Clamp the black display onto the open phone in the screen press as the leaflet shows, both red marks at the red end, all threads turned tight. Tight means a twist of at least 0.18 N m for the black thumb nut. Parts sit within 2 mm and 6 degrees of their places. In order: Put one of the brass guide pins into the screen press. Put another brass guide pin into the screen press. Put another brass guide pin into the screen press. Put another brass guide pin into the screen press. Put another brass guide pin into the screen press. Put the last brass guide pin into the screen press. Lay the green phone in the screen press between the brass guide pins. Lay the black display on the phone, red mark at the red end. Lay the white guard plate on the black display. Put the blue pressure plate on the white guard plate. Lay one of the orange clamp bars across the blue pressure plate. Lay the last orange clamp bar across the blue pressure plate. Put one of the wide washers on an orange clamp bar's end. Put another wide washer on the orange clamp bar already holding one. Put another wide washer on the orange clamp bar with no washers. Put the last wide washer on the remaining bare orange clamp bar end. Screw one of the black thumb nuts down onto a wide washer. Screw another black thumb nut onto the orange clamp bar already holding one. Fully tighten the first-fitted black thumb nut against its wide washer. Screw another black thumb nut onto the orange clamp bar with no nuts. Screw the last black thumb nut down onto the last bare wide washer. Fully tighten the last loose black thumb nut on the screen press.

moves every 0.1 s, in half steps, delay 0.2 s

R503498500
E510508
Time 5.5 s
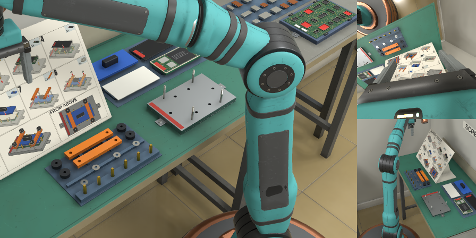C543 R425669440500600500418500443110

E535528
E568554
E597576
E610587
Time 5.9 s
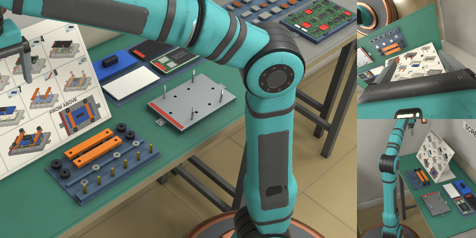C543 R425669439500600500418500443110

E604582
E579562
hold
hold
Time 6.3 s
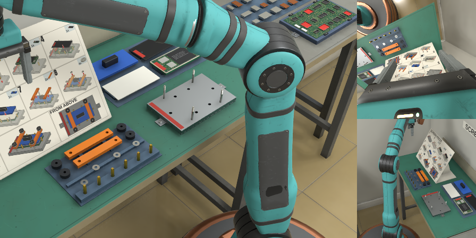C543 R425669439500600500418500443110

hold
hold
hold
hold
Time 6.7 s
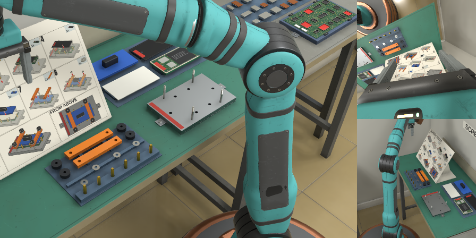C543 R425669439500600500418500443110

hold
R510514502500500500460
R518534505500500500460
R539556518500500500460
R561570528502500501460
R582576540502500501462
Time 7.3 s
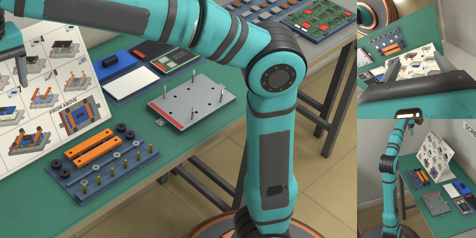C543 R426671440500600500418500443076

R594576544
R600572549
R602570550
R605568552
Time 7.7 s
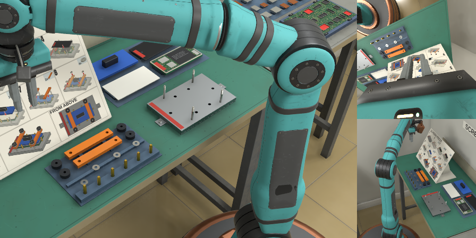C543 R437684446500600500418500443020

R606566551500500500500
R606566551
R605566549
R604566551
